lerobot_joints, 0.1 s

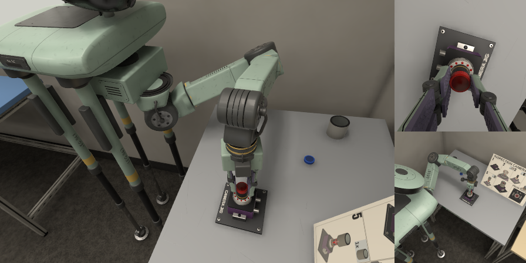R joints -37 105 65 120 64 103 159, 559 -166 112, 0 0 -100, -93 -37 0, 28. Torso joints 617. Base. Camera 661 -482 624, -39 61 -68, 90 42 -14
{"j1.pos": -36.9, "j2.pos": 104.9, "j3.pos": 65.3, "j4.pos": 119.6, "j5.pos": 64.4, "j6.pos": 103.0, "j7.pos": 159.2, "grip.pos": 23, "t1.pos": 616.9, "forward.pos": 0.0, "left.pos": 0.0, "turn_left.pos": 0.0}

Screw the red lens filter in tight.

{"j1.pos": -36.9, "j2.pos": 104.7, "j3.pos": 65.2, "j4.pos": 119.5, "j5.pos": 64.1, "j6.pos": 103.2, "j7.pos": 159.9, "grip.pos": 17, "t1.pos": 616.9, "forward.pos": -0.2, "left.pos": 0.0, "turn_left.pos": 0.0}
